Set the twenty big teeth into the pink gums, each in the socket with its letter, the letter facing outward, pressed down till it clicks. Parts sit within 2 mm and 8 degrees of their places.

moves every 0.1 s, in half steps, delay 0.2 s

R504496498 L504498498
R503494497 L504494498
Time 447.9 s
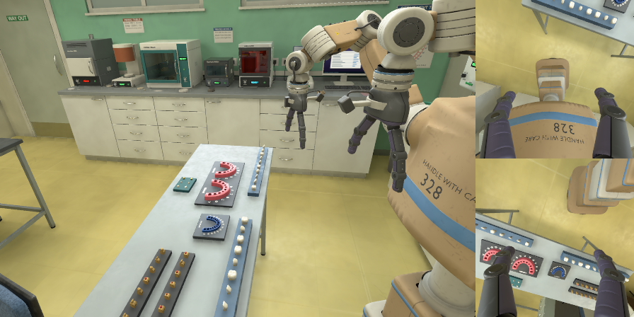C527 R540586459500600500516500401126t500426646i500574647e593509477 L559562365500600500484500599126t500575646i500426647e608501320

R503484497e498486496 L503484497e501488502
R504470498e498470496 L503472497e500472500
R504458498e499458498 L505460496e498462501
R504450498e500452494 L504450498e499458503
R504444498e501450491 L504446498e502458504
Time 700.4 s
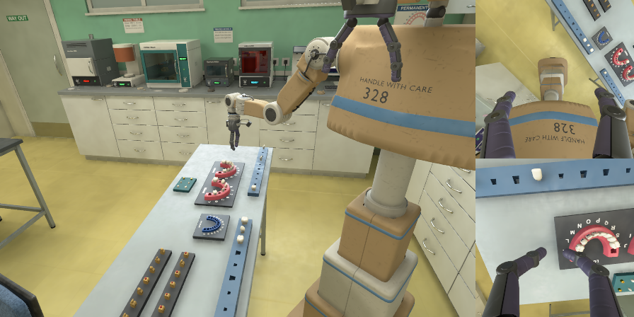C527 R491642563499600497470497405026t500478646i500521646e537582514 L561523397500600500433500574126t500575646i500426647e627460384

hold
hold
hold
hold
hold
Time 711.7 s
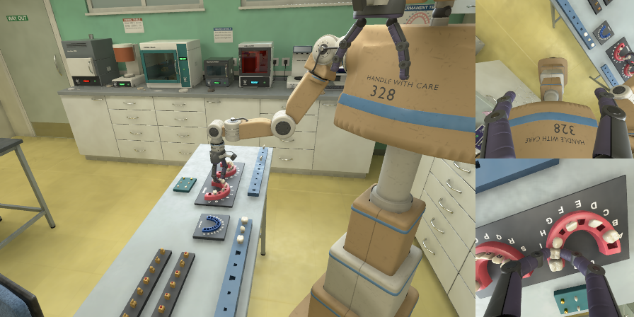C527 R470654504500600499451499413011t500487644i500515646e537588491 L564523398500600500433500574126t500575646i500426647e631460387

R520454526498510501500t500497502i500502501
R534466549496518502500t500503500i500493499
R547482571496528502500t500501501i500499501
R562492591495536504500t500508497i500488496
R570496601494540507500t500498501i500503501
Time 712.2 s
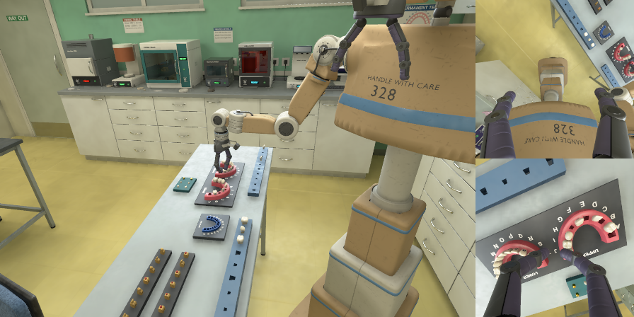C527 R477645514499600497439496421012t500485645i500514646e542590494 L563523398500600500433500574126t500575646i500426647e630460387

R574496608496544506500
R574498608496544506500
R574498608496544506500
R574496608498544505500
R574496610499544507500
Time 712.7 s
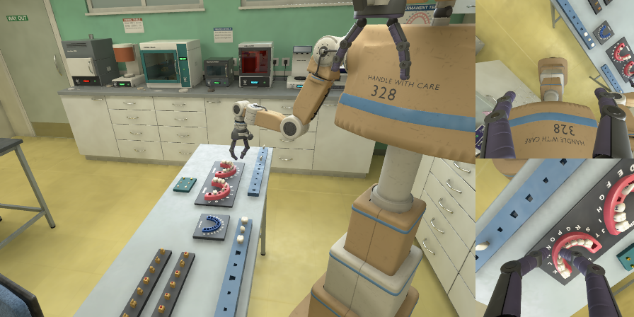C527 R495645542490599493414487451016t500483646i500516647e549592498 L564523398500600500433500574126t500575646i500426647e630460387

R574498610499544509500
R572498609501544508500
R571496607500544506500
R565496598500540506500
R561496589502536506500
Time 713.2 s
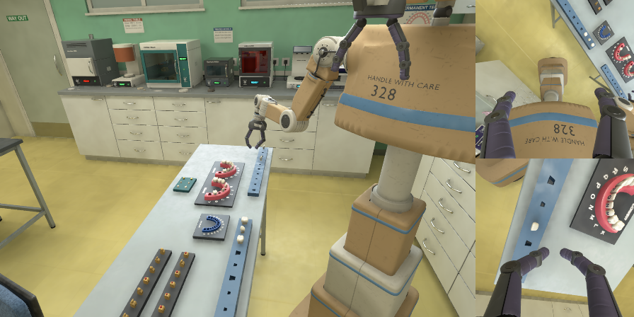C527 R514645571480598497403480489017t500483646i500516647e549589509 L564523398500600500433500574126t500575646i500426647e630460387

R551500574502530506500
R539504557503524503500
R528510540503518501500e496482532
R521514528503512501500
R513512516503508501500
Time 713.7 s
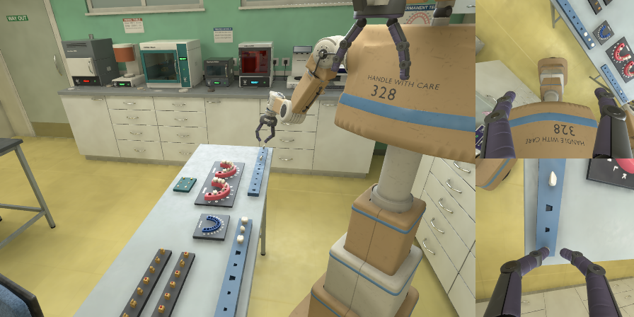C527 R526646590475597503404475514017t500483646i500516647e550584521 L564523398500600500433500574126t500575646i500426647e630460387

R508508508
R505504502500502500500
hold
R503496501
hold
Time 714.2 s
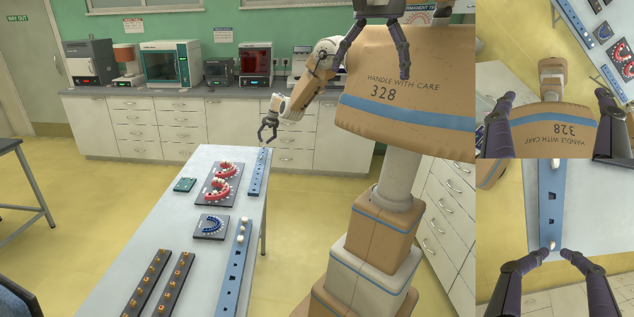C527 R527649592475597505405474518017t500483646i500516647e550583523 L564523398500600500433500574126t500575646i500426647e630461387

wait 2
R500508500
R500520500
R501524502
R502524499
R502518499
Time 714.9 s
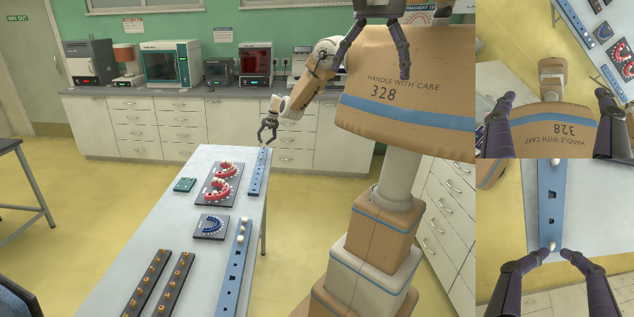C527 R527652593475597505405474518017t500483646i500516647e550582524 L564523398500600500433500574126t500575646i500426647e630461387

R502510499t500506500i500495500
R502504499
Rt500506500i500495500
Rt500506500i500495500
Rt500505498i500493497
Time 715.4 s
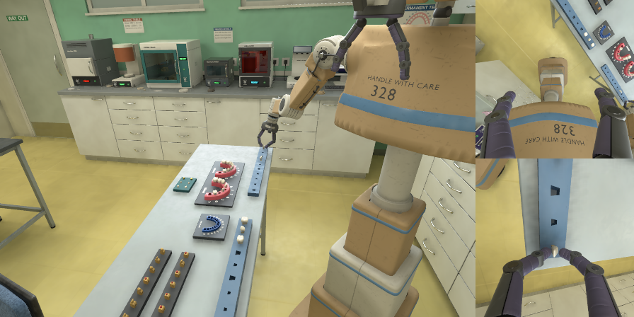C527 R527657593475597505405474518008t500488646i500513647e550582525 L564523398500600500433500574126t500575646i500426647e630461387

Rt500515492i500477488
Rt500523485i500464477
Rt500526484i500462474
R504494498i500462474
R504482498
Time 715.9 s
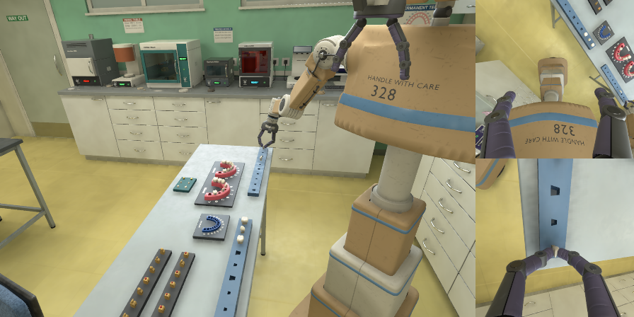C527 R527657593475597505405474518002t500492645i500510646e550582525 L564523398500600500433500574126t500575646i500426647e630461387

R503468497
R497456488500498500500
R489450474500494500500
R478446453500490500500
R467446431500488500500
